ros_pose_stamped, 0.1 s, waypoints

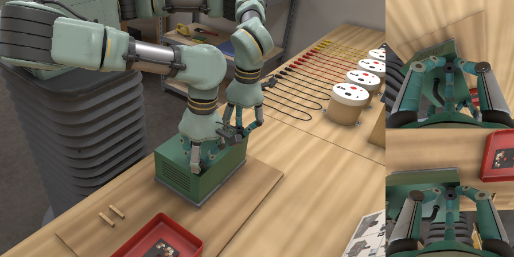R 554 -33 143, -1 0 -100, -56 -83 0, 20, tips 0 -18 146, 16 10 146, -15 9 146. L 555 139 141, 0 0 -100, 98 17 0, 20, tips 0 17 146, 16 -8 146, -17 -10 145. Base. Camera 869 -458 632, -50 63 -60, 77 63 2
right_pose: {position: {x: 0.5536, y: -0.0331, z: 0.1428}, orientation: {x: 0.957, y: -0.292, z: -0.004, w: 0.000}}
right_gripper: {position: 0.0203}
right_thumb: {thumb_x: 0.0000, thumb_y: -0.0178, thumb_z: 0.1462}
right_index: {index_x: 0.0163, index_y: 0.0104, index_z: 0.1460}
right_middle: {middle_x: -0.0149, middle_y: 0.0090, middle_z: 0.1461}
left_pose: {position: {x: 0.5546, y: 0.1387, z: 0.1414}, orientation: {x: -0.643, y: -0.766, z: -0.001, w: 0.002}}
left_gripper: {position: 0.0202}
left_thumb: {thumb_x: 0.0000, thumb_y: 0.0171, thumb_z: 0.1463}
left_index: {index_x: 0.0161, index_y: -0.0076, index_z: 0.1458}
left_middle: {middle_x: -0.0167, middle_y: -0.0098, middle_z: 0.1451}
base: {forward: 0.0000, left: 0.0000, turn_left: 0.000}

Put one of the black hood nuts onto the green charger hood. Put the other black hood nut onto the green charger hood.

right_pose: {position: {x: 0.5548, y: -0.0344, z: 0.1425}, orientation: {x: 0.822, y: -0.570, z: 0.001, w: -0.001}}
right_gripper: {position: 0.0057}
right_thumb: {thumb_x: 0.0010, thumb_y: -0.0042, thumb_z: 0.1399}
right_index: {index_x: -0.0048, index_y: -0.0016, index_z: 0.1332}
right_middle: {middle_x: 0.0057, middle_y: -0.0001, middle_z: 0.1340}
left_pose: {position: {x: 0.5526, y: 0.1373, z: 0.1414}, orientation: {x: -0.846, y: -0.533, z: -0.001, w: 0.002}}
left_gripper: {position: 0.0062}
left_thumb: {thumb_x: -0.0005, thumb_y: 0.0021, thumb_z: 0.1392}
left_index: {index_x: -0.0028, index_y: -0.0012, index_z: 0.1357}
left_middle: {middle_x: 0.0046, middle_y: -0.0002, middle_z: 0.1327}
base: {forward: 0.0004, left: 0.0005, turn_left: 0.001}
